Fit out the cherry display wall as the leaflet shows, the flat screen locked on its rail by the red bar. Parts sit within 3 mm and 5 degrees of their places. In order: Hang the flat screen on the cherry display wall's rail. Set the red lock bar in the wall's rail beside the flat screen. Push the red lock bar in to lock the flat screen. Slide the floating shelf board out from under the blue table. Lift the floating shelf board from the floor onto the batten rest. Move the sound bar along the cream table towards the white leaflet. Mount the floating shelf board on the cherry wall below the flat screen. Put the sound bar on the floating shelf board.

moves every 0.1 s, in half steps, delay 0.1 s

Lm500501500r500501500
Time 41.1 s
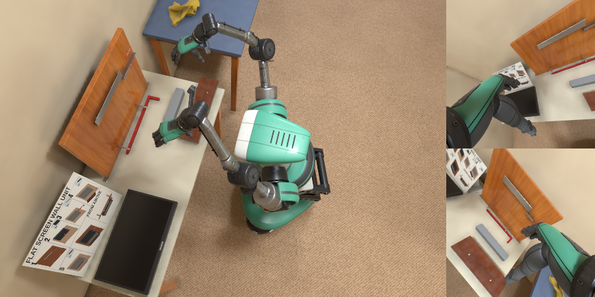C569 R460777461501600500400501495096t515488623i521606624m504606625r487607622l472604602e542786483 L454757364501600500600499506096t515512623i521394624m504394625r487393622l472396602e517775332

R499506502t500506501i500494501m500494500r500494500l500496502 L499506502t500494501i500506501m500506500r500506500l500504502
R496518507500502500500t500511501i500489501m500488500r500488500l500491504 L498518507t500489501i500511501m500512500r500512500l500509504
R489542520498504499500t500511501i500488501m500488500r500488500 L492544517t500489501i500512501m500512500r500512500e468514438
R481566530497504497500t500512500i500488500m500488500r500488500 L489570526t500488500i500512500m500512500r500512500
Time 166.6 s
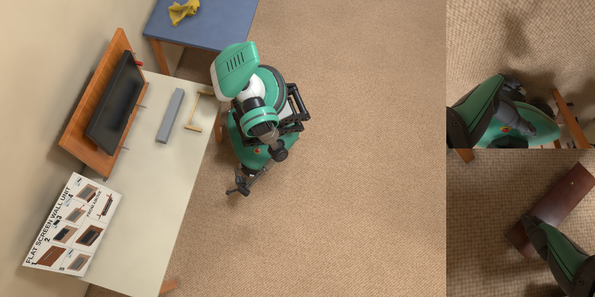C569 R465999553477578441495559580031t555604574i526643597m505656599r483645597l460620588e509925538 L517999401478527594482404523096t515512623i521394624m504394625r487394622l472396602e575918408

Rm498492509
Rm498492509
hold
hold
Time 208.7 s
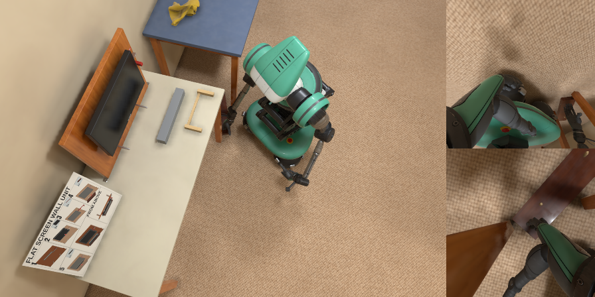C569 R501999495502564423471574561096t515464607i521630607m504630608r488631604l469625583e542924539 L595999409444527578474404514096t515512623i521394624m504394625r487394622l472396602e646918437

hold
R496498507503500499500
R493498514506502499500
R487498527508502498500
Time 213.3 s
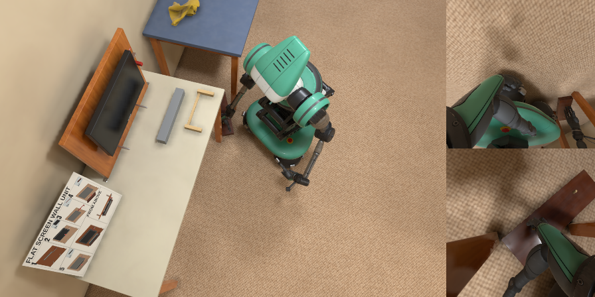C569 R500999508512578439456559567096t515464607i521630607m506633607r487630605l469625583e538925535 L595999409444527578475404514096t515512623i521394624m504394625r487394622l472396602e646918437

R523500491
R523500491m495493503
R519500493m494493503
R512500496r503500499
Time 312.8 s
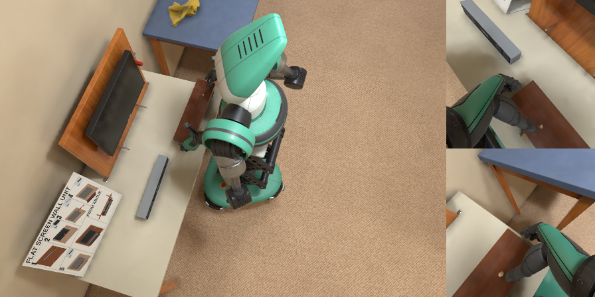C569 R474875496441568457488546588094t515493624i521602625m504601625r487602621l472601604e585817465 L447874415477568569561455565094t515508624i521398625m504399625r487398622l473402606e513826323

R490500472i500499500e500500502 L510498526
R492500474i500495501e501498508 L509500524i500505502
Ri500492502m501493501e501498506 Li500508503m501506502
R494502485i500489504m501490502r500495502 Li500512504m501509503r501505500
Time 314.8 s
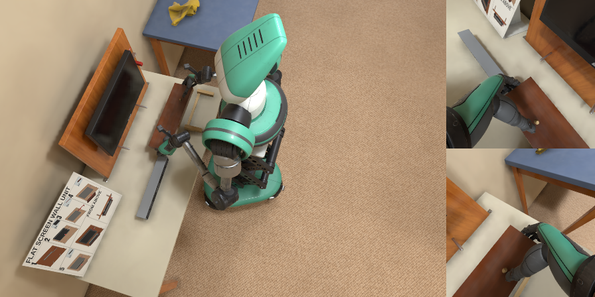C569 R440863477442571460490542590096t515493624i521605624m504604625r487601622l472601604e556832471 L416862402473571566558457569096t515507624i521396625m504397625r488400622l473402606e498827322

R396516415m501479501e395506529 L416514465i500526503m501520500r500504501e459488492
R405522421491492505500i500473504m501479501e406500522 L425520472508504499500r500503501e462492496
R417522431491490505500m501479501r501495501e419496512 L438522482i500526503m501520500
R440518442i500473504m501479501r501496501e441496505 L458520496i500526503r500502501
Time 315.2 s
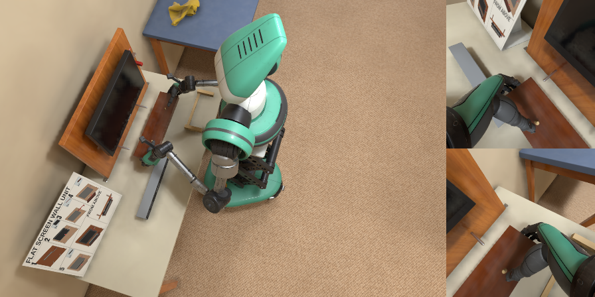C569 R420867466442571460489542590095t515493624i521603625m504602625r488600622l472601604e535834476 L397865390473571565557457570095t515507624i521397625m504398625r488400622l473402606e489824319

R461510452m501479501e459494504 L476512509
R480502461r500497501 L493504519r500501500
Rr500498501 Li499527503
Rr500499500 L510496528r500501500
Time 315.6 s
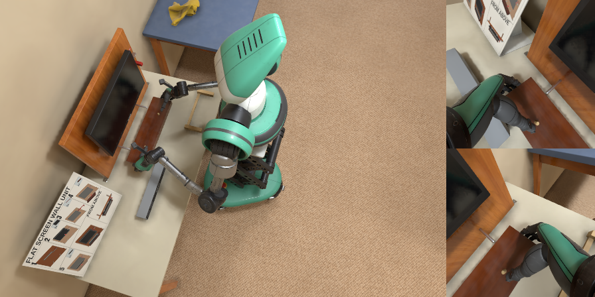C569 R412870462442571459489542590094t515493624i521602625m504601626r488599622l472601604e526833478 L390869385472571565557458571094t515507624i521397625m504398625r488400622l473402605e485823319

Ri500474503 Lr501500500
R492496471r500499500 Li500527504r500499500
Ri499473503r499500500 Li500528504
Rr500501500 L508498529m501520500
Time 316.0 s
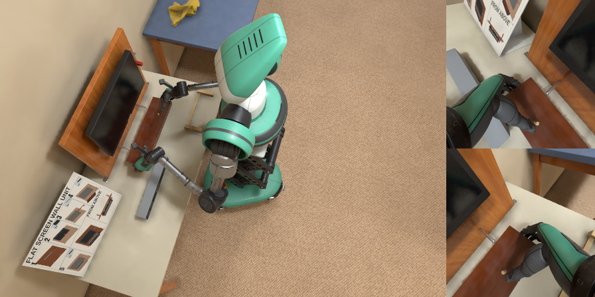C569 R412870462442571459488543590094t515492624i521602625m504601626r488599622l472601604e526833478 L390869385472571565557458571095t515508624i521397625m504398625r488399622l473402605e485823319

R490494472m501481500 L506498529510506500500
R486496474493494505500r500501500 L503498531r500499500
R486496474r500501500 L501500531510506501500i500529503
R488496472493492505500
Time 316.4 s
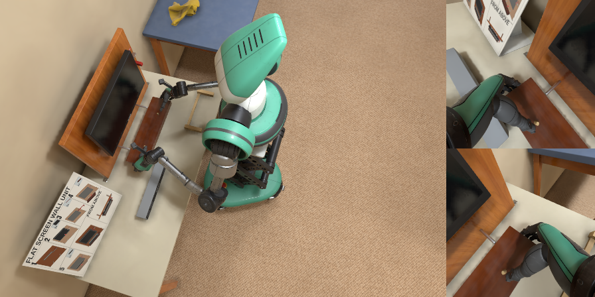C569 R411871462442571460489542590094t515492624i521602625m504601626r488601622l472601604e526833477 L389869385472570565557457571094t515508624i521398625m504399625r488399622l473402605e485823320

Ri500473503r500501499 L508498529
Rm501481499
hold
hold
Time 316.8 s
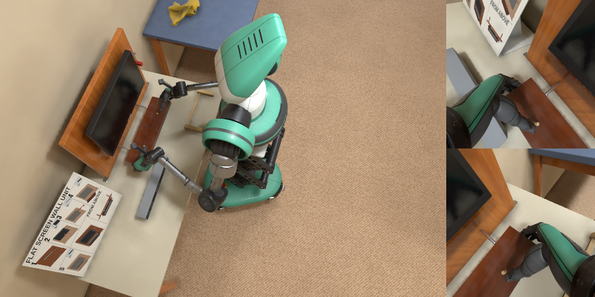C569 R411871462442571460488542590094t515492624i521602625m504601625r488601621l472601604e525833477 L388869385471570565557458571093t515508624i521398625m504399625r488398622l473401605e485824320

Rm501482500 Lm501518501
Ri501473503
R493494469493492507500 L508496529
Rm502483500 L508496529510508501500
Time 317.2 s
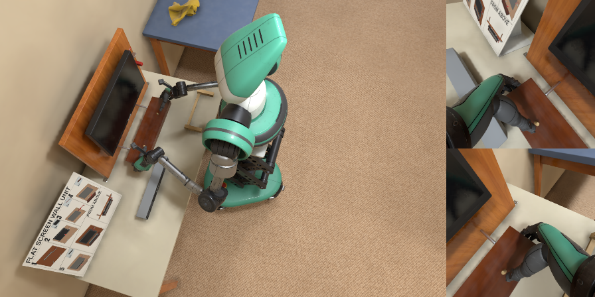C569 R411871462442570460488542590094t515492624i521602625m504601625r488602621l472601604e525833477 L388869385471570565557458571094t515508624i521398625m504399625r488398622l473401605e485824320

R493494469493494507500 L508496528510508503500
L510496528510508503500m501518500
R495494469493492505500
Lm501517500
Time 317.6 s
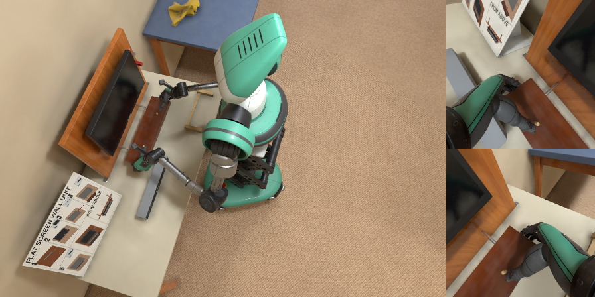C569 R411870462440569461488541591094t515492624i522602625m504601625r488602621l472601604e526833477 L388869385470569566558459570094t515508624i521398625m504399625r488398622l473401605e486824320

hold
hold
R490496470m500483501 L506498529
R488498470491494505500i499472503m500484501 L503498531510508500500i501527502
R486496472e490498502 L501498533m501516500
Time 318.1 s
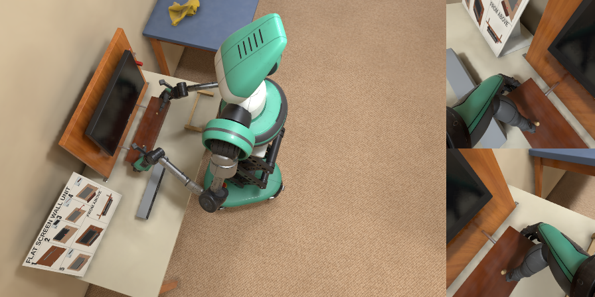C569 R411870462440569461487540591094t515492624i521602625m504601625r488602621l472601604e526833477 L388869385470569566558459570093t515508624i521398625m504399625r488398622l473401605e486824320

R484496473e486496510 L499496532
R482494473e485496508 L499496532i500527503
R484494473 L499496532
R488494472
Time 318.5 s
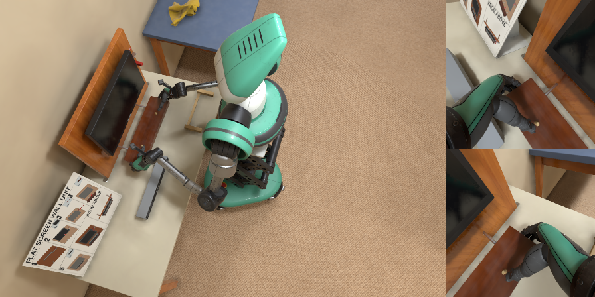C569 R409871463439569461488541591094t515492624i520602625m503601625r488602621l472601604e524832479 L386869386470568566558458570094t515508624i521399625m504399625r488398622l473401605e485824321

Lm501516501
hold
Rm502483500 Li500528503
hold
R488494472i501471502 L504496529i500529504
R482494475 L497496532
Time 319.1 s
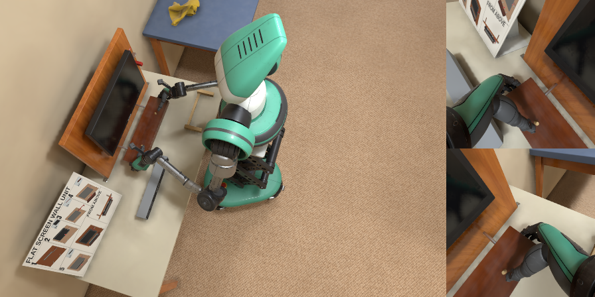C569 R408871463439569461488541590094t515492624i521602625m504601625r488602621l472601604e523832479 L385869386470568566558458570094t515508624i521398625m504398625r488398622l473401605e484824321

R469494477 L484496536
R457494479i500472503m501484501e463490506 L474498539
R448492482e451484517 L465498541i500530503
R442492483m501485501e448482512 L459496542
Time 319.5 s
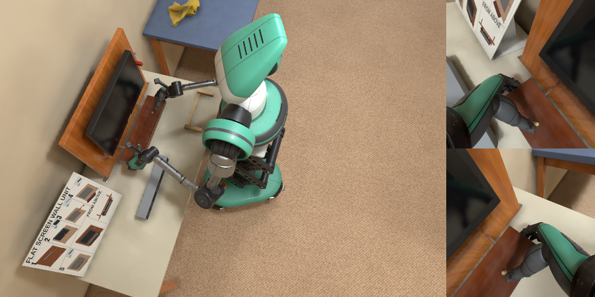C569 R403871464439569461488541591094t515492624i521601625m504601625r488602621l472601604e519831480 L380869387470568566558458570094t515508624i521398626m504399625r488398622l473401605e481824324

R442496483e448480508 L457498542
R446494482e452478511 L461498543
R457494479e463482506 L472498540
R467494479 L484498536i500528502
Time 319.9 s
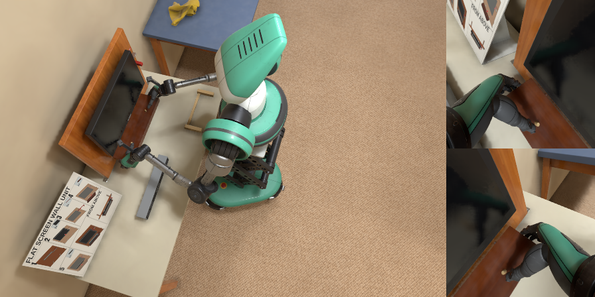C569 R395871467439569461488541591094t515492624i521602625m504601625r488602621l472601604e510827483 L371869390470568566558458570093t515508624i521399626m504400625r488398622l473401605e473824329

R481494481 L492498527m501514500
R488494486 L496498516i500527502
R494494499e506502501 L493496503m501511500
R498492512m501488500e511502506 L491494491i500523502
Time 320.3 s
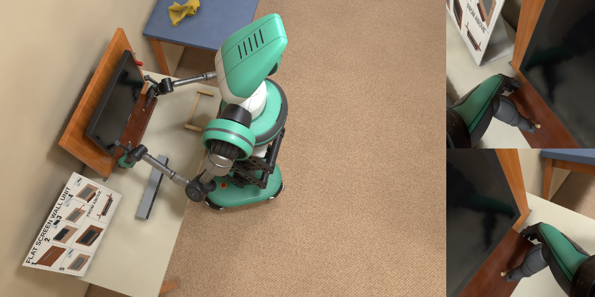C569 R392871469439569460487541590090t515492624i521598626m504597626r488602621l472601604e507826484 L368870390470568567559457569088t515507624i521404626m504405626r488398622l473401605e471824331

R502490516i500478501m501492500 L492490485i500519501m501505500
R506488515i501484501m501498500 L494488483i501514501m501500501
R505492509i501492500m500509500 L500492488i501507500m500490500
Ri500499500m499512499 Li501498500m499488500
